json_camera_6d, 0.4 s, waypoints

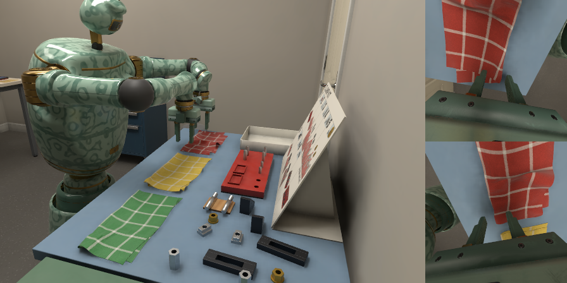R -106 -9 1116, -2 93 36, 96 12 -25, 43. L -51 -69 1275, -2 93 36, -96 -12 26, 41. Base. Camera 430, 2 -93 -36
{"right": {"position": [-0.106, -0.009, 1.116], "rotation": [0.278, -0.338, 0.899, 0.960, 0.120, -0.252], "gripper": 0.043}, "left": {"position": [-0.051, -0.069, 1.275], "rotation": [-0.284, 0.336, -0.898, -0.959, -0.116, 0.259], "gripper": 0.041}, "base": [0.000, 0.000, 0.000]}

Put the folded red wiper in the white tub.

{"right": {"position": [-0.112, 0.014, 1.126], "rotation": [0.278, -0.338, 0.899, 0.960, 0.121, -0.251], "gripper": 0.043}, "left": {"position": [-0.055, -0.044, 1.282], "rotation": [-0.283, 0.329, -0.901, -0.959, -0.108, 0.262], "gripper": 0.041}, "base": [0.000, 0.000, 0.000]}
